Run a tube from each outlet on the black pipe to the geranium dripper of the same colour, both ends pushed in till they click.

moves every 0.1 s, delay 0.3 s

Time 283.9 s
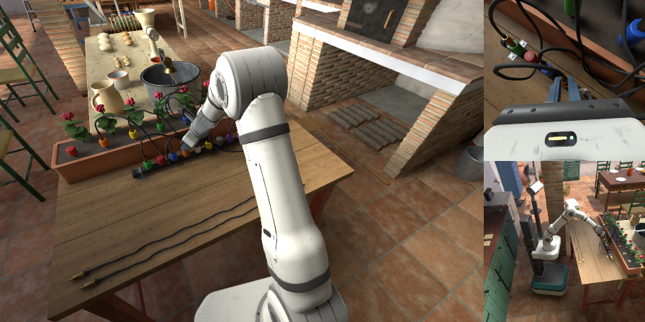C545 R442646412447581526542499591013e502540332

R499519500499475498500
R499520500499475497500
R499518500499482497500
R500516499499489497500
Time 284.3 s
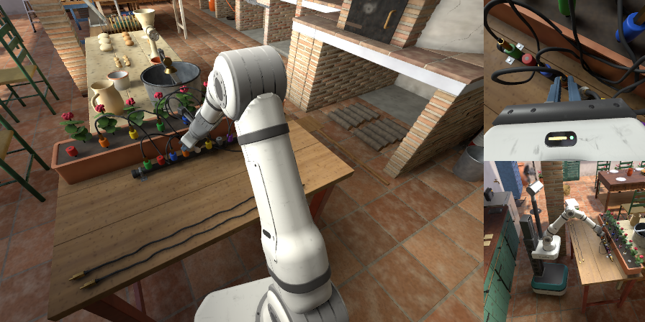C545 R442647412446580524541500591013e502541332

R500511499500495498500
R500506499
R500502499500499499500
R501498499
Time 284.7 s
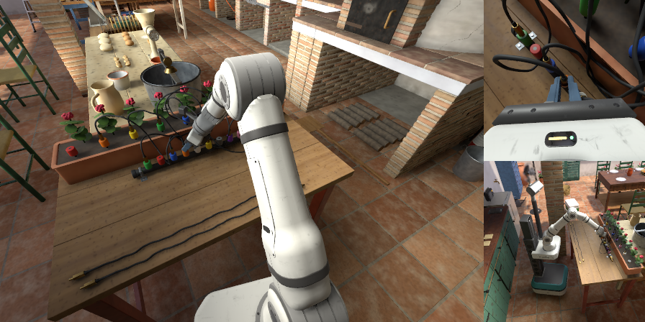C545 R442647412441580510516500599013e503545337

R501498499500499500500
hold
hold
hold
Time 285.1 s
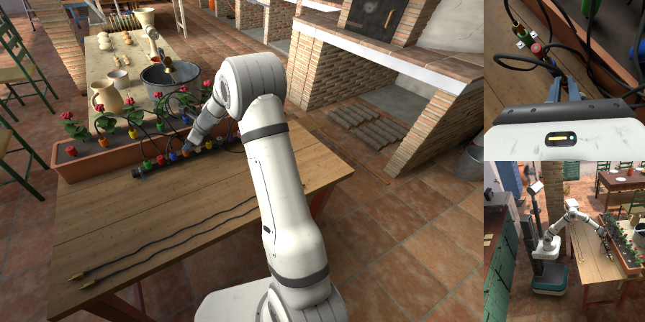C545 R443647411441580509515500599013e504544336

hold
hold
R501498499500499500514
hold
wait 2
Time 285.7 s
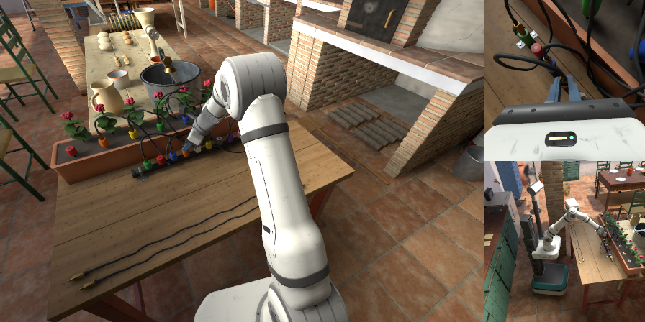C545 R443647411441580509514500599013e504544336

hold
hold
R503495500
R509487499
R519475497499501500500
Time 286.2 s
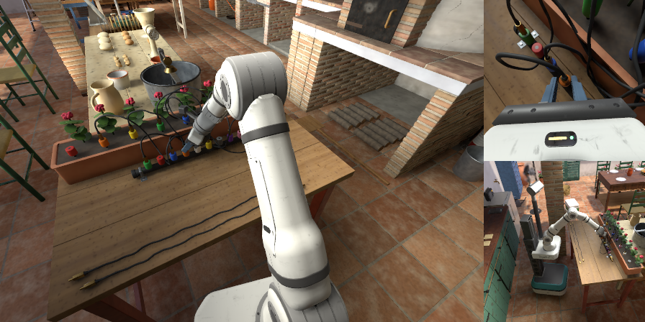C545 R443647411441580509514499599027e504544336

R530465495497503500500
R528464485493507499515
R513472469487513497500
R496482458483517497500
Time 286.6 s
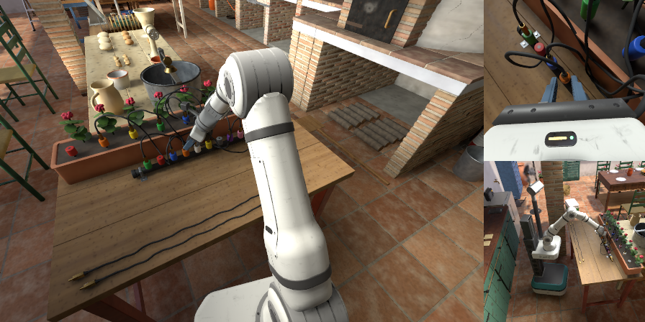C545 R447642410441580508514500599027e507541333

R485490455482518497500
R481495457481518497500
R478497459481518497500
R477498459481519497500
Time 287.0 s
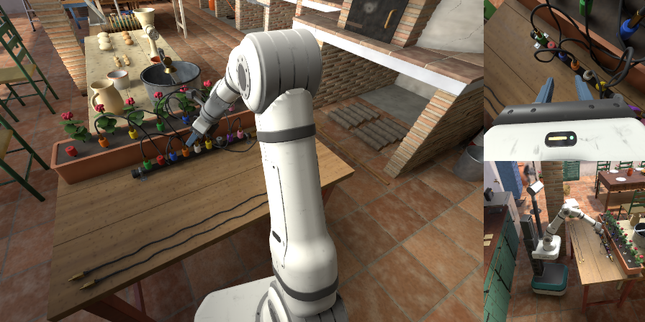C545 R453629399445583505531515594042e511532322

R476498459481519497500
R476499460481518497500
R476500461481518497500
R475500461481519497500
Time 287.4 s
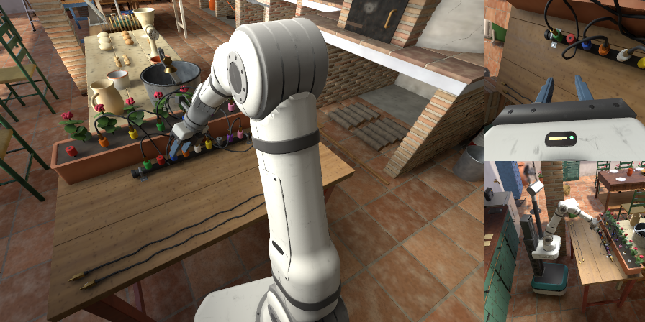C545 R444628381449586497556536575042e509528313

R475499460481519497500
R475498460481519497500
R476499461481519497500
R476499461481518497500
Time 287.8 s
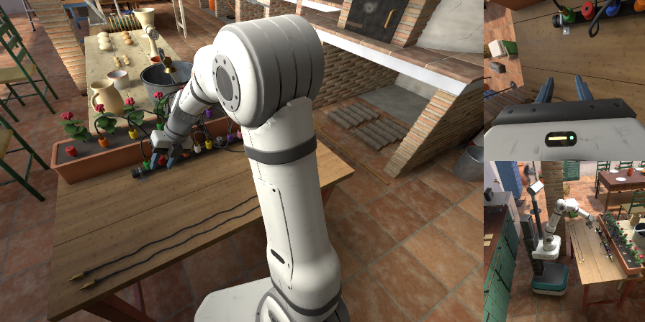C545 R434628364451586487575549545042e505526307

R475499461482518497500
R475499461482519497500
R475499461481519498500
R476499462481519498500
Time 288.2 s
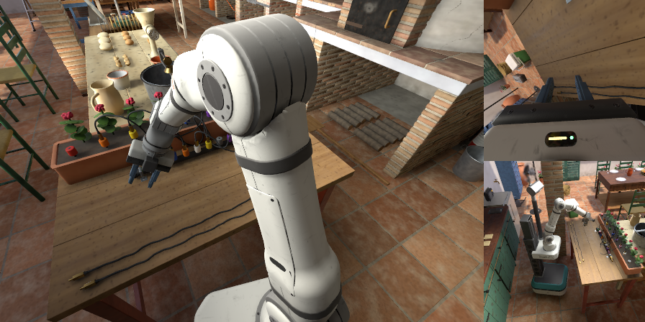C545 R424627348451584477585552509042e502525303

R476500462481519497500
R475501462482518497500
R475502462482518497500
R476504462481519497500
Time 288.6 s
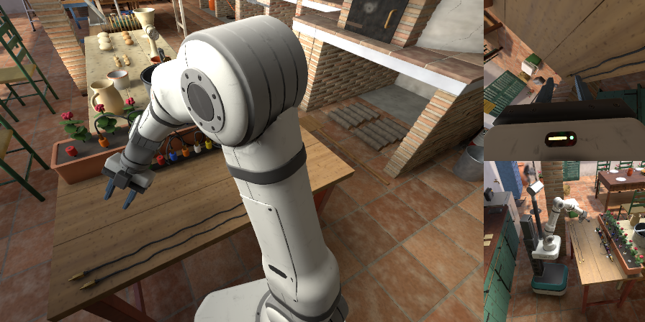C545 R414627331447579470584546471042e499525299

R476507463481519498500
R477512464481518498500
R478518466482518497500
R482528472484517497500
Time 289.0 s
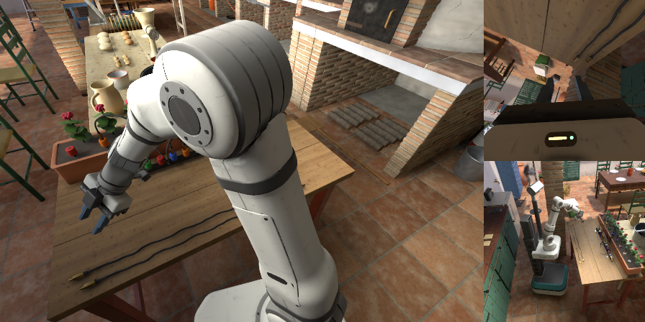C545 R403628315442573465574529439042e495525295

R488539481487514498500
R494540491491509499500
R498532498
R501519499
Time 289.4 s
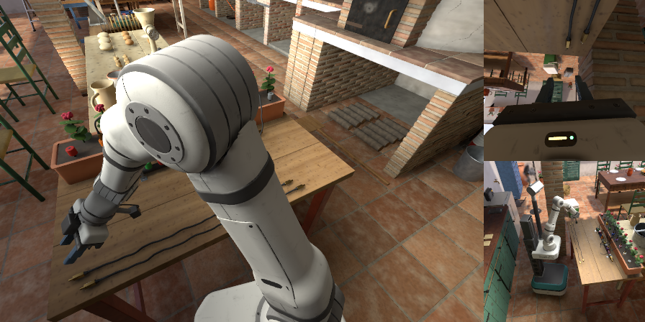C545 R394636301435567463555507417042e487528294

R501508500
hold
hold
hold
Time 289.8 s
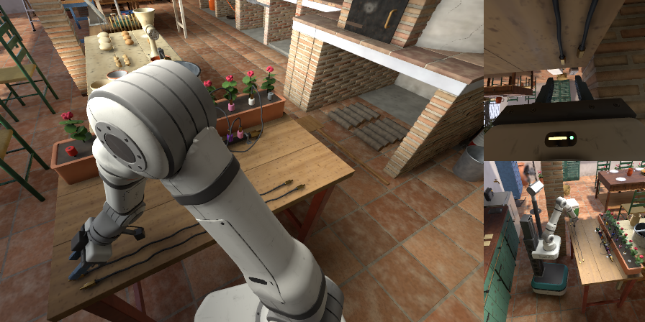C545 R393649298433564463548500412042e478534297

hold
R497508499500500500485
R495518498
R494525497499501500500
R495524497
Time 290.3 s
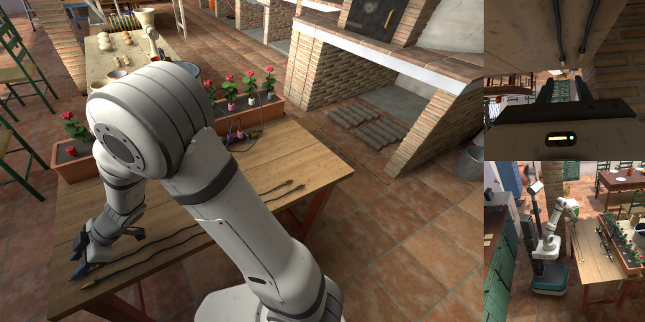C545 R392650298433564463548500412042e477535297

R497518499
R499511500501500500473
R500505500
hold
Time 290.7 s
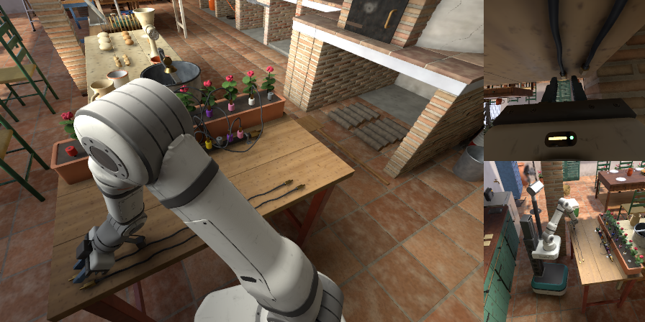C545 R390660297433564463547499412027e471540299

hold
R499500501
R499491501
R500478501501500500500
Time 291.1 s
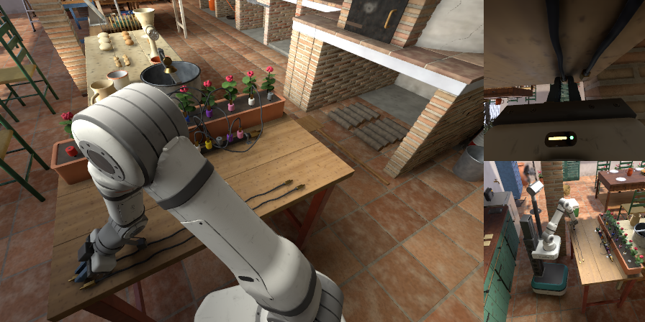C545 R390661297432564463548500412013e469542300

R501461499505496499500
R500449499511491497500
R500445499516487496500
R500445499519485496500
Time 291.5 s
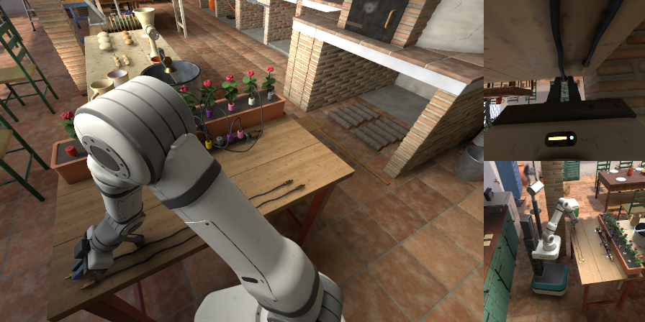C545 R390655297433565464548501412013e472539299

R499447502520484496500
R497450508521484495500
R493457521521484495500
R488465534522484495500
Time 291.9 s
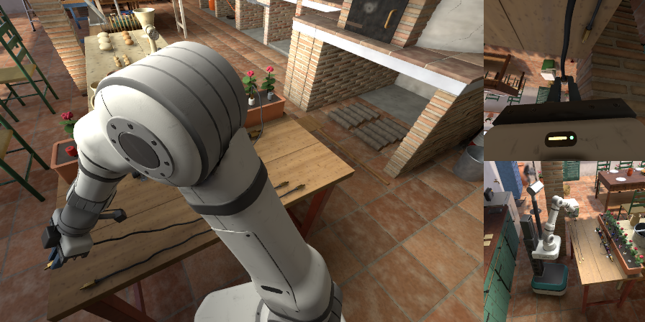C545 R390632297443576469564518426013e486528290

R485475543521484495500
R484481546521484495500
R483486548521484495500
R483489549522484495500
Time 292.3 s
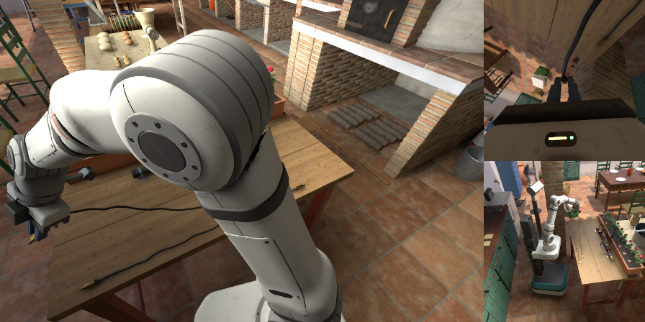C545 R386615307454587482581532451013e492525286

R482492550522484496500
R482492550521484496500
R482493550521484495500
R482495550522484495500
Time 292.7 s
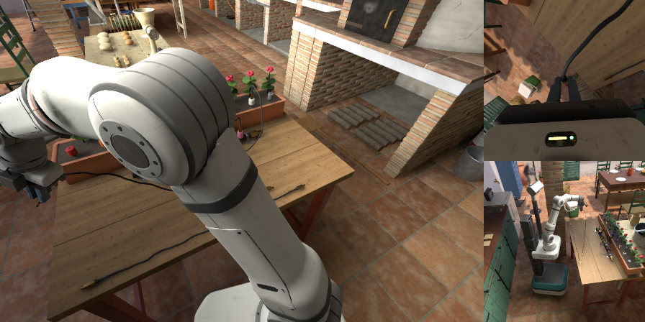C545 R379609328463593500592536482013e484530291

R481497550522484496500
R480499550521484496500
R479502550521484496500
R478506549521484496500
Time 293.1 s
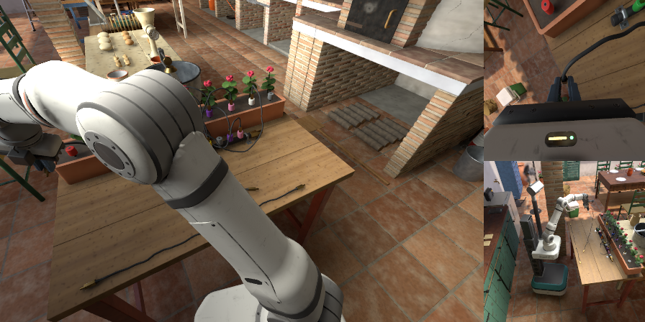C545 R371607349467592520594530515013e474537297

R477510548522484496500
R476515547521484496500
R475522543517487497500
R476527537511491498500
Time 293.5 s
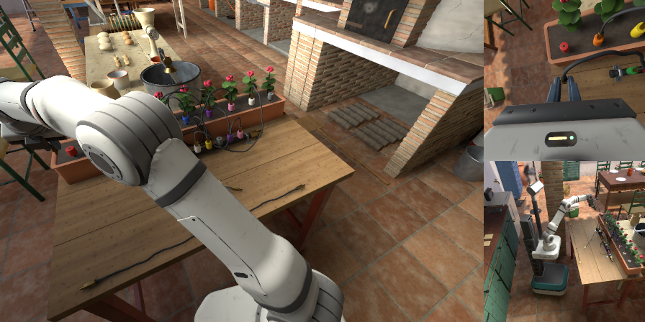C545 R362608370466585539588515544013e465546304

R480525527506496499500
R487517518
R494507508
R498502502
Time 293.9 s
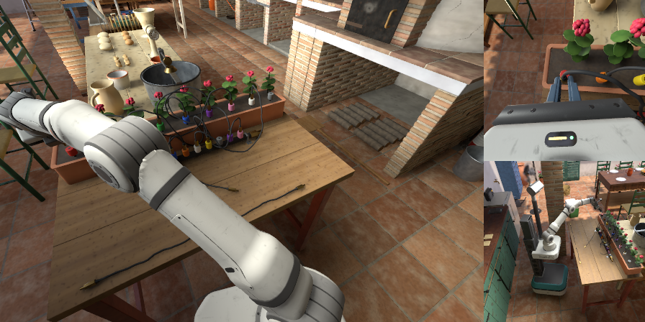C545 R352617387462578550580500560013e456560312

hold
hold
hold
hold
